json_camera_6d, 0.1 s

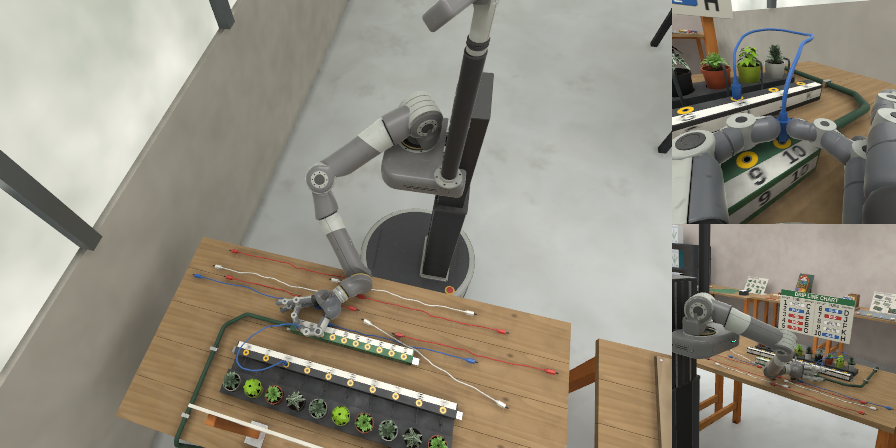R -137 360 1527, -81 57 -18, -58 -68 45, 5, tips 0 -16 158, 30 103 173, 0 13 160, -30 94 176. Base. Camera 1547, -9 -50 -86
{"arm": {"position": [-0.137, 0.360, 1.527], "rotation": [-0.134, -0.463, -0.876, -0.578, -0.682, 0.449], "gripper": 0.005, "thumb": [0.000, -0.016, 0.158], "index": [0.030, 0.103, 0.173], "middle": [0.000, 0.013, 0.160], "ring": [-0.030, 0.094, 0.176]}, "base": [0.000, 0.000, 0.000]}

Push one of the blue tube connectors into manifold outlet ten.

{"arm": {"position": [-0.136, 0.366, 1.538], "rotation": [-0.143, -0.462, -0.875, -0.577, -0.679, 0.453], "gripper": 0.000, "thumb": [0.000, -0.001, 0.149], "index": [0.030, 0.108, 0.170], "middle": [0.000, -0.014, 0.140], "ring": [-0.030, 0.094, 0.176]}, "base": [0.000, 0.000, 0.000]}
